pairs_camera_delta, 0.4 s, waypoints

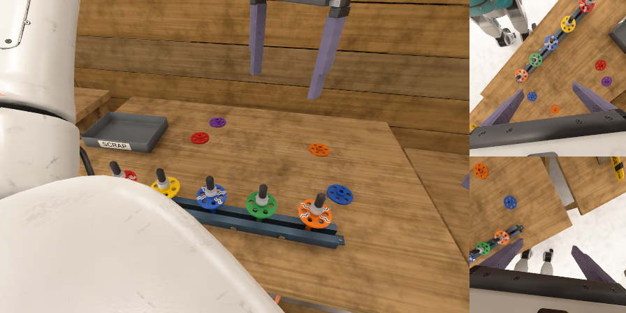R 373 65 258, 0 74 67, 66 50 -56, 128. L 89 -146 403, 0 74 67, -66 -50 56, 128. Base. Head 49 42. Camera 514, 0 -74 -67

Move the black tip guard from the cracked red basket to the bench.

R: position x=+0 y=+0 z=+0 | L: position x=-47 y=+16 z=+10 rotation rx=+0.1 ry=+11.3 rz=+10.3 grip=-15 | base forward=+0 left=+0 turn_left=+0.0
